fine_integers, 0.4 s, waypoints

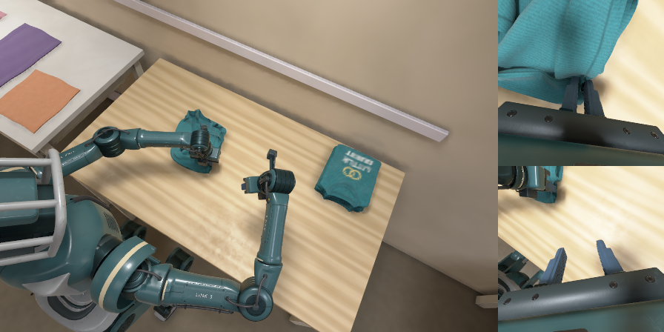R 448 -359 1003, 14 42 -90, 63 -73 -24, 50. L 526 -119 822, 14 4 -99, 31 -95 1, 11. Base. Camera 109 -500 1844, 42 20 -89, 48 -88 3
44791,-35914,100336,-26028,-8980,-3876,5041,52587,-11870,82182,-30810,-4832,-2180,1116,0,0,0

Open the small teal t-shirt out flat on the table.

44797,-35986,100347,-26028,-8980,-3875,5041,52378,-11072,82182,-30798,-4842,-2142,571,-21,-1,0
